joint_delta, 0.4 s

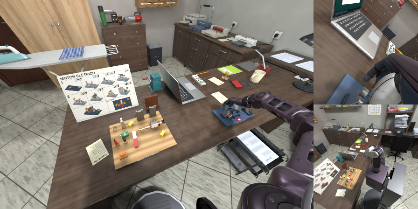R joints 66 75 -90 53 135 -39 -55, 484 -550 95, 6 3 -100, 99 15 6, 28, tips 13 11 105, 12 67 105, 6 37 60, -8 34 53, -18 33 48. Torso joints 662. Base. Head -13 46. Camera 129 -21 614, 68 -15 -72, -22 -98 0

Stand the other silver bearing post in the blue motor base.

R565598445821201599857499t500501500i500500500m500499502r500500502l501499503
